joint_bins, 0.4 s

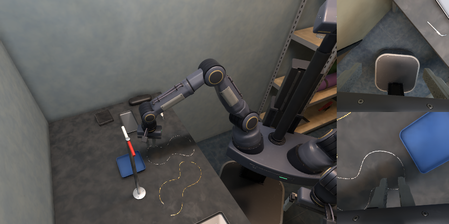R joints 39 20 -13 82 -9 63 -69, 338 -585 106, 0 0 -100, 36 -93 0, 18. L joints -26 26 0 93 -19 71 34, 439 78 181, 0 0 -100, 0 -100 0, 110. Torso joints 447. Base. Camera 903 -229 964, -66 -30 -69, -41 91 0

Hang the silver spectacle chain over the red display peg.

147 153 129 119 137 108 102 43 128 128 128 128 128 128 128 255 128 128 128 128
